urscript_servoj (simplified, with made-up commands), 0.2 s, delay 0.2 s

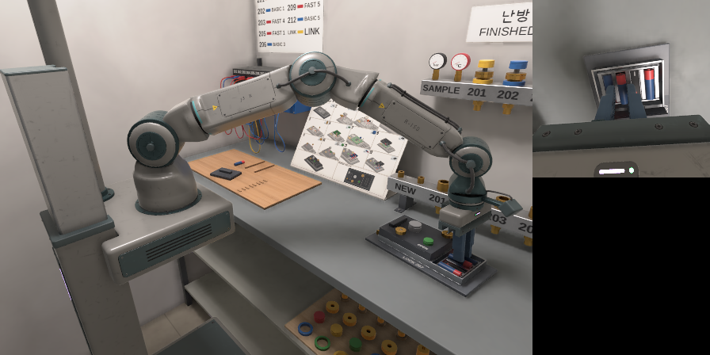R joints 38 67 -30 59 31 54 33, 487 -547 45, 3 -10 -99, -99 16 -5, 17. Torso joints 545. Base. Camera -220 -750 511, 57 72 -40, 77 -64 -5
servoj([0.6593, 1.1724, -0.5152, 1.0377, 0.5381, 0.9462, 0.5762])
rq_move(217)
set_torso([0.545])
set_base([0.000, 0.000, 0.0000])

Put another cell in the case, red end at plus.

servoj([0.7120, 1.2369, -0.5046, 0.8717, 0.5287, 1.1301, 0.6172])
set_base([0.000, 0.000, -0.0001])
